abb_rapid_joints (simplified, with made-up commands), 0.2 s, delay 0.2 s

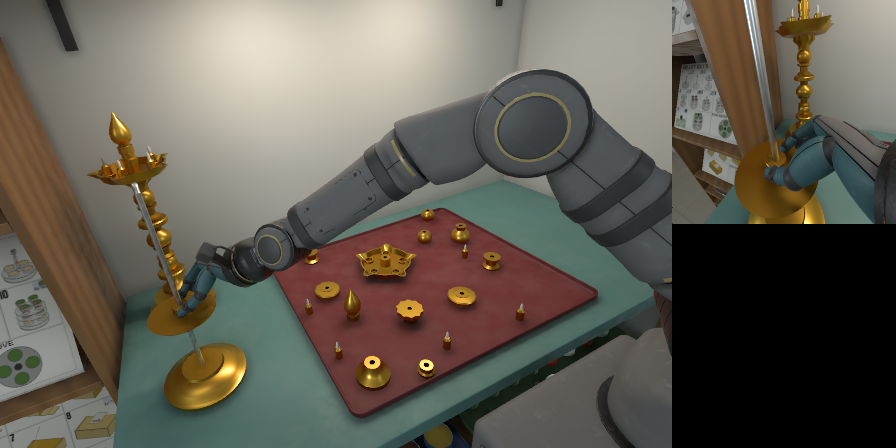R joints -36 40 10 86 9 -5 46, 498 477 1022, -2 76 -65, 100 3 1, 10, tips 14 22 104, 14 52 105, 5 38 53. Torso joints 588. Base. Camera -24 417 1378, 82 -33 -47, -42 -90 -10
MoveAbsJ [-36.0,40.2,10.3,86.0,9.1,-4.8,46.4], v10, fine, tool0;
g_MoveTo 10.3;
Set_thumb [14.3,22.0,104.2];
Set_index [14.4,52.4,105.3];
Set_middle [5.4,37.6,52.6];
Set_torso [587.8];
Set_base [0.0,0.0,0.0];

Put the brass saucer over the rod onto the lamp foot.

MoveAbsJ [-32.9,53.9,14.6,84.4,5.1,-16.3,45.2], v300, fine, tool0;
g_MoveTo 0.0;
Set_thumb [18.0,46.1,95.1];
Set_index [17.1,28.2,94.2];
Set_middle [5.4,37.6,52.5];
Set_base [0.2,0.0,0.0];
